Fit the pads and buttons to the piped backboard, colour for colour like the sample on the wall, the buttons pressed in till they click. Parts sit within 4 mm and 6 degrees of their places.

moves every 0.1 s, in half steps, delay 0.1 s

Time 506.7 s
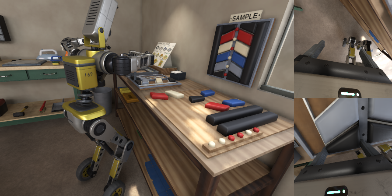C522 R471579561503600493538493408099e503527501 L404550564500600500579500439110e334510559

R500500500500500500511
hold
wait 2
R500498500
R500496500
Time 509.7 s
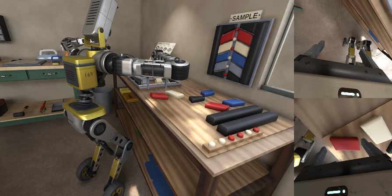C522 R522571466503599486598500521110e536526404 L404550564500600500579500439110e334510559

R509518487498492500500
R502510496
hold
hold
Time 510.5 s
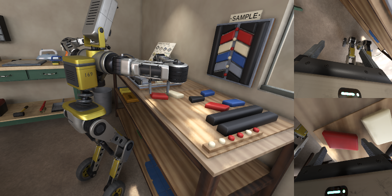C522 R522577464504599485597500524110e535528402 L404550564500600500579500439110e334510559

R500520500
R500512500
hold
hold
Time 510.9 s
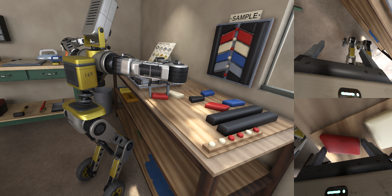C522 R523581464504599485597500524110e535528402 L404550564500600500579500439110e334510559

hold
hold
R500500500500500500460
R500500500500500500460
R500500500500500500460
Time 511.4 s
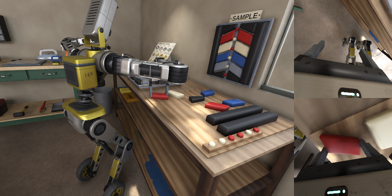C522 R522581464504599485597500524099e535528402 L404550564500600500579500439110e334510559

R500500500500500500490
R500496500500500500490
R500478500500500500490
R500458504500498500500
R503446518500490498500
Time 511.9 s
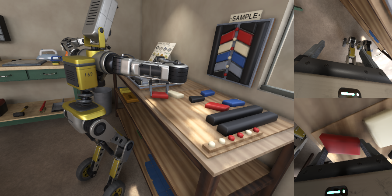C522 R523575465504599485597500526099e535527402 L404550564500600500579500439110e334510559

R510444535500482498500
R515458551500472500500e521488555
R516478563500466500500e520486563
R518492567500464498500e520494565
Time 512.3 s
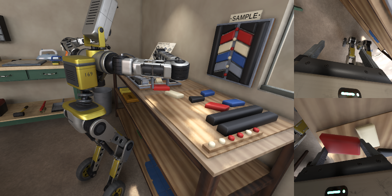C522 R525568474507599486590500543099e539525413 L404550564500600500579500439110e334509559

R518496569502464496500e516500561
R518498569502466498500e512500559
R518500567502466498500e509500557
R518500567502464498500e505496556
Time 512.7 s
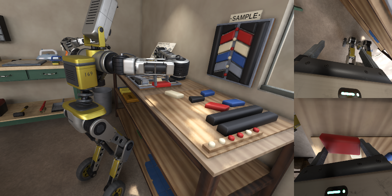C522 R529567489512599489576498565099e542525427 L404550564500600500579500439110e334509559

R518498569502464498500
R518498569502464498500
R516500569502464498500
R516500569502464498500
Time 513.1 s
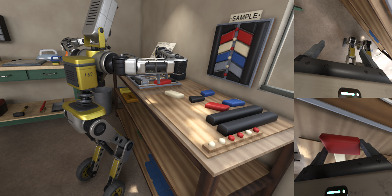C522 R533567506515599495552497585099e542524439 L405550564500600500579500439110e334510559

R516498569502464498500
R516498569502464498500
R518498569502464498500
R516498569502464500500
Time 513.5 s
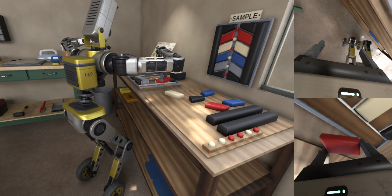C522 R537567521517599500527496596099e541524450 L405550564500600500579500439110e334510559

R516498569502464500500
R516500569502464498500
R516500567502464498500
R516498569504464500500
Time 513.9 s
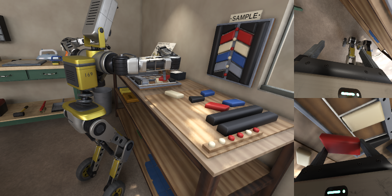C522 R540567534516599504504495600099e538524461 L404550564500600500579500439110e334510559

R516498569504464500500
R516498569502464498500
R514500567502466498500
R512502563502468500500
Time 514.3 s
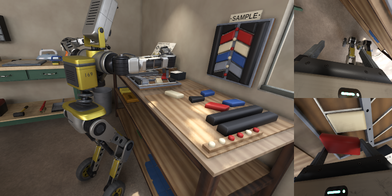C522 R543567549514599510477494597099e532523473 L404550564500600500579500439110e334510559

R513506553502472500500
R510514539502480500500
R505520524502488500500
R501516512
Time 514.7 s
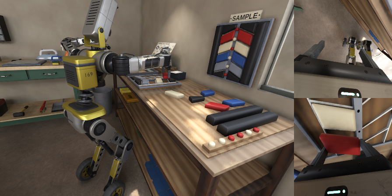C522 R545569558512598513462492592099e527524480 L404550564500600500579500439110e334510559

R502508502
hold
R500502500
hold
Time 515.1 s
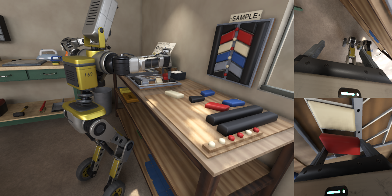C522 R546570559512598513462492592099e527524481 L405550564500600500579500439110e334510559

hold
hold
R498510498
R496522498500498500500
R498530498
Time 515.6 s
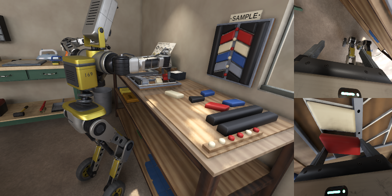C522 R545574558512598513461492592099e527526480 L405550564500600500579500439110e334510559

R500530500
R502524500
R502516500
R500510500
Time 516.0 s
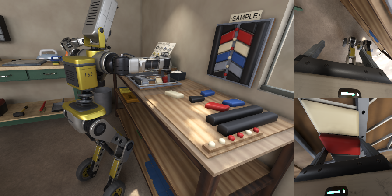C522 R545578558512598513461492592099e527528480 L404550564500600500579500439110e334510559

hold
hold
R500500500500500500511
R500498500
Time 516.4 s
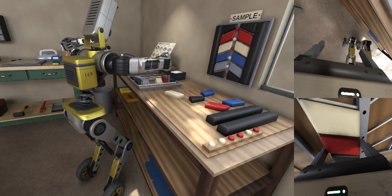C522 R545579558512598513461492592110e527528480 L404550564500600500579500439110e334510559

hold
R500492500
R498472500
R498452496
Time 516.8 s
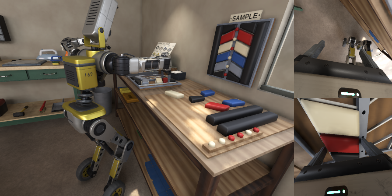C522 R545575558512598513461492592110e527527480 L405550564500600500579500439110e334510559

R500440474498504502500
R499440446498506502500
R499456418498508502500
R496476398498510502500
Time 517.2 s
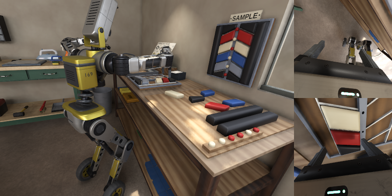C522 R545564545512599512466493594110e534522470 L404550564500600500579500439110e334510559

R497492388498510504500
R495500385496510504500
R495504385496512504500
R495502387496512504500
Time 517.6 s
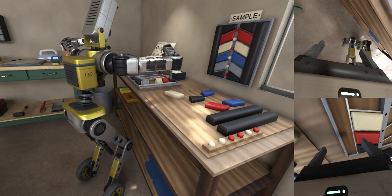C522 R544563524511599510473494596110e541524448 L404550564500600500579500439110e334510559

R497502386496512504500
R497504386496512504500
R495504385496510506500
R495502387498510506500
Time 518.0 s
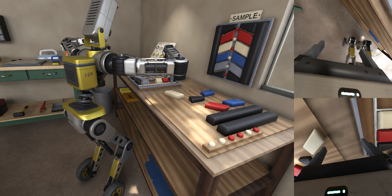C522 R543563499509599507481495598110e542525425 L405550564500600500579500439110e334510559

R497502388498512504500
R497504386496512504500
R495504385496510504500
R495502387498510504500
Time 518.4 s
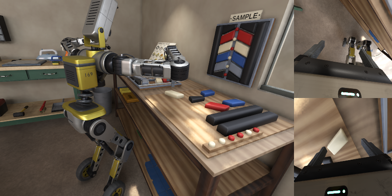C522 R542564475507600505489496599110e535526402 L405550564500600500579500439110e334510559

R497502388498512504500
R497502388496512504500
R495502387496510506500e425508415
R495500387498510504500e418514423 Le500494498
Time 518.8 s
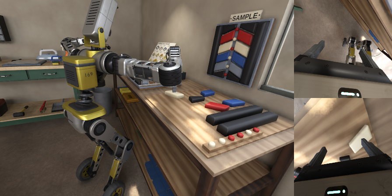C522 R541564450505600503498498600110e520526381 L404550564500600500579500439110e334510559

R497500388498512504500e412514429
R497502390498512504500e406490438 Le502496500
R495504387498512504500e397468446
R497500390498510504500
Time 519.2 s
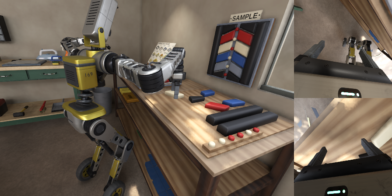C522 R540565426502600502507498600110e498525367 L405550564500600500579500439110e334509559

R498500402498510504500
R497502416498508502500
R498500438498506502500
R498500462498504502500
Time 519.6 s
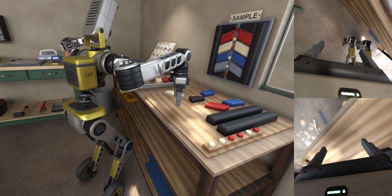C522 R540565407500600501513499599110e484524362 L404550564500600500579500439110e334509559

R501500482
R500500494
hold
hold
B499500503
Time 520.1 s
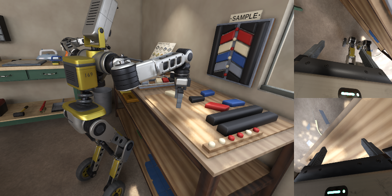C522 R540565405500600500513500599110e483523362 L404550564500600500579500439110e334509559

B499500513
B500500528
R500500502 B501500542
B500500554
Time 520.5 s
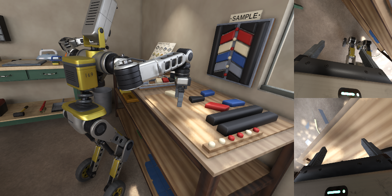C522 R543565415500600500506500600110e490523367 L397550563500600500583500445110e327509552

R500500502 L498500500 B500500563
B500500570
R502500502 B500500572
B500500572
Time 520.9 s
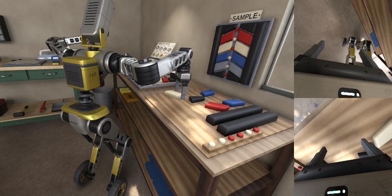C522 R549565438500600500488500599110e508523385 L378550558500600500592500460110e309510532

B500500569
B500500562
B500500552
R500500498 B500500541
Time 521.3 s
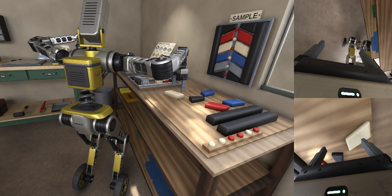C522 R551565465500600500469500595110e520523403 L359550548500600500598500479110e298510510

B500500527
R500500498 B500500513
R500500498 L502500500
R500500498
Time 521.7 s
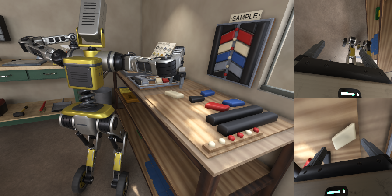C522 R550565474500600500462500593110e523523408 L354550544500600500599500486110e295509504

hold
hold
R500522502
R500542502500498500500
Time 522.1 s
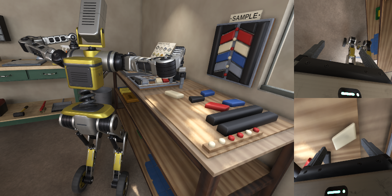C522 R550566474500600500462500593110e523523408 L354550544500600500599500486110e295509504

R500544502
R500532502
R500518500
R500508500
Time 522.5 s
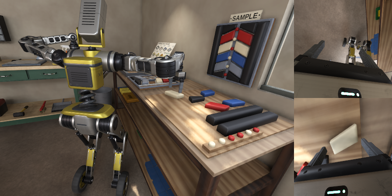C522 R550574474500600500461500592110e522524408 L354550544500600500599500486110e295509504

hold
hold
hold
R498514502
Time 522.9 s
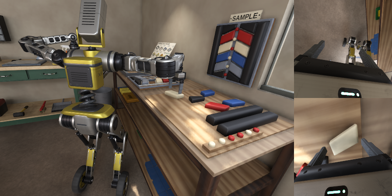C522 R550574474500600500461500592110e522524408 L354550544500600500599500486110e295509504

R496526506
R496530504e500510498
R498528502
R500520500
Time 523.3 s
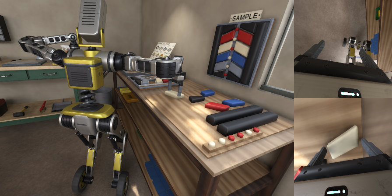C522 R549580475500600500461500592110e522525408 L354550544500600500599500486110e295509504

R500512500
hold
hold
hold
R500500500500500500460
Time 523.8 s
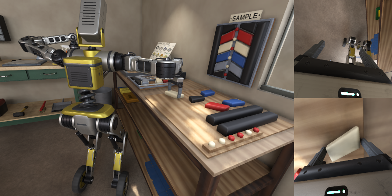C522 R549581475500600500461500592110e522525408 L354550544500600500599500486110e295509504

R500500500500500500460
R500500500500500500460
R500500500500500500490
R500488500500500500490
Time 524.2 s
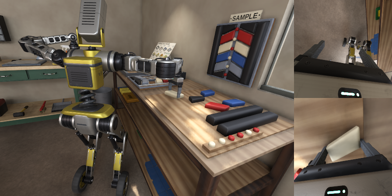C522 R549581475500600500461500592099e522525408 L354550544500600500599500486110e295509504

R500466500500500500490
R497448512
R490440533
R482450561e545496547
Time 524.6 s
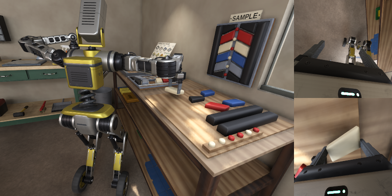C522 R549572478500600500461500592099e525523410 L354550544500600500599500486110e295509504

R473472585498500500500e560502566
R470488598e565498584
R470496602498500498500e562502594
R468498602
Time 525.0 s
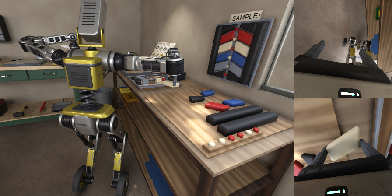C522 R542568498501600498461502592099e538523427 L354550544500600500599500486110e295509504

R468498602
R468500602498500500500
R468500602
R468498602
